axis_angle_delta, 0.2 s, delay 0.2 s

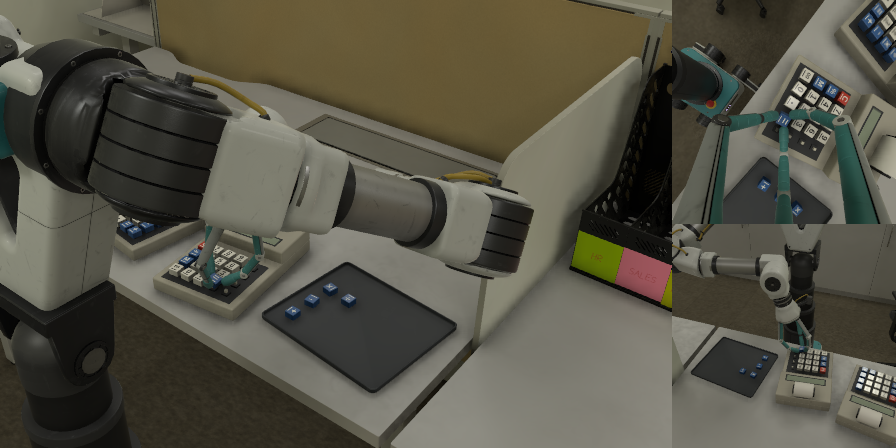R 343 92 56, -5 31 -95, 99 13 -2, 19, tips 0 -16 199, 15 8 200, -14 8 199. Camera -344 -670 821, 67 50 -55, 61 -79 1

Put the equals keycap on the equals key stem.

position: 0.0 0.2 -0.7; gripper: 0.4; thumb: 0.0 0.1 0.0; index: -0.5 -0.2 -0.1; middle: 0.5 -0.2 -0.1
